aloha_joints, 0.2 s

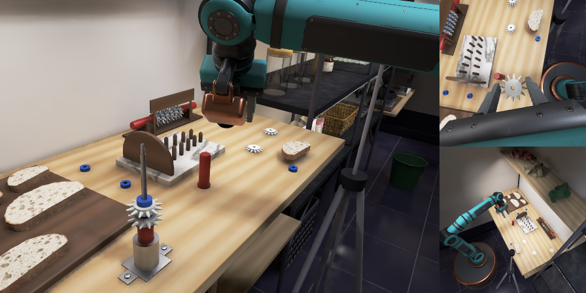R joints -7 -16 102 -28 91 -96, 504 -52 208, 9 -47 -88, -98 -20 1, 53. Base. Camera 287 556 430, 34 -84 -42, -92 -40 6
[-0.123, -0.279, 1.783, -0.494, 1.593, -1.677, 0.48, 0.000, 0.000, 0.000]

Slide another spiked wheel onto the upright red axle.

[-0.259, -0.253, 1.724, -0.490, 1.623, -1.676, 0.39, 0.000, 0.000, 0.000]
